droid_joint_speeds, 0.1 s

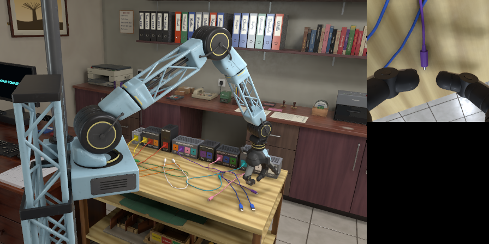R joints -7 51 2 96 -1 28 -11, 778 108 862, 8 3 -100, 94 34 9, 19, tips 0 -23 158, 30 124 157, 0 20 160, -30 124 157. Torso joints 584. Base. Camera -9 -986 1565, 33 89 -31, 94 -34 4

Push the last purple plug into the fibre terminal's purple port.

[-0.23, 0.15, -0.20, -0.08, 0.17, 0.00, 0.06, 0.89, 0.000, 0.031, 0.001, 0.000, 0.000, 0.000, 0.000, -0.019, 0.001, 0.000, 0.000, 0.000, 0.012, 0.000, 0.000, 0.00]
